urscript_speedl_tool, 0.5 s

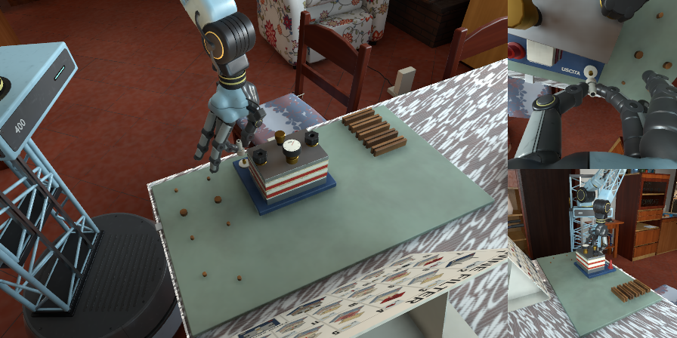R -94 605 663, -5 100 -4, -80 -6 -60, 7, tips 0 -17 175, 30 94 176, 0 13 177, -30 102 174. Base. Camera 709, -7 73 68, 100 9 0

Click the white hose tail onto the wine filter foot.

speedl(in_tool([0.023, -0.005, 0.042, -0.03, 0.02, 0.00]), a=5)
rq_move(255)
set_thumb([0.000, 0.000, 0.000])
set_index([0.000, 0.000, 0.000])
set_middle([0.000, 0.000, 0.000])
set_ring([0.000, 0.000, 0.000])
set_base([0.000, 0.000, 0.000])
